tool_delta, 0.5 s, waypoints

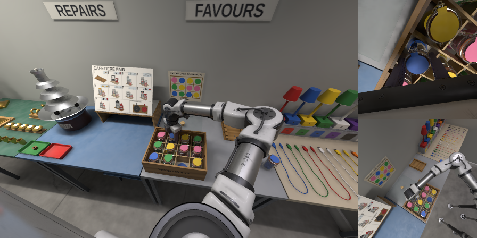R -35 561 463, 0 100 0, 60 0 -80, 49. Base. Camera 1413, 0 67 74, 100 0 0

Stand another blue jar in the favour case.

R501500505500500500515
